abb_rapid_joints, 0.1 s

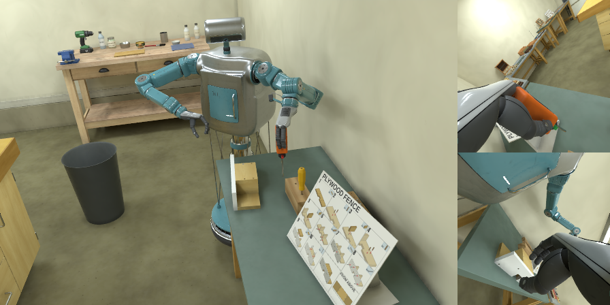R joints 78 42 -96 121 101 -18 -60, 356 32 183, 25 52 -82, -36 83 43, 40, tips 15 20 125, 21 74 125, 4 75 125. L joints 55 73 -16 82 62 -81 13, 507 596 337, 7 3 -100, -94 -33 -8, 35, tips 27 -21 124, 20 -73 125, 3 -69 124. Torso joints 332. Base. Camera 1693 1315 1055, -68 -56 -47, -61 79 -8
T_ROB_R: MoveAbsJ [78.2,42.0,-95.9,120.8,100.9,-17.8,-59.7], vmax, fine, tool0;
T_ROB_R: g_MoveTo 39.8;
T_ROB_R: Set_thumb [15.3,19.6,124.5];
T_ROB_R: Set_index [20.9,74.3,125.2];
T_ROB_R: Set_middle [3.9,74.6,125.0];
T_ROB_L: MoveAbsJ [54.6,73.1,-15.8,81.7,61.6,-80.6,13.0], vmax, fine, tool0;
T_ROB_L: g_MoveTo 34.6;
T_ROB_L: Set_thumb [26.7,-21.1,124.2];
T_ROB_L: Set_index [20.5,-72.6,125.5];
T_ROB_L: Set_middle [3.4,-68.8,124.5];
Set_torso [331.8];
Set_base [0.0,0.0,0.0];

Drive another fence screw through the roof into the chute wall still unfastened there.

T_ROB_R: MoveAbsJ [78.2,42.1,-95.9,120.8,100.9,-17.8,-59.7], vmax, fine, tool0;
T_ROB_R: g_MoveTo 39.9;
T_ROB_R: Set_thumb [15.0,19.9,124.1];
T_ROB_R: Set_index [21.2,74.5,124.8];
T_ROB_R: Set_middle [4.0,73.9,125.1];
T_ROB_L: MoveAbsJ [56.9,73.2,-16.9,75.0,55.1,-81.8,17.9], vmax, fine, tool0;
T_ROB_L: g_MoveTo 19.9;
T_ROB_L: Set_thumb [27.7,-43.9,118.3];
T_ROB_L: Set_index [20.5,-56.4,121.5];
T_ROB_L: Set_middle [3.8,-63.8,122.6];
Set_base [-0.1,0.0,0.0];
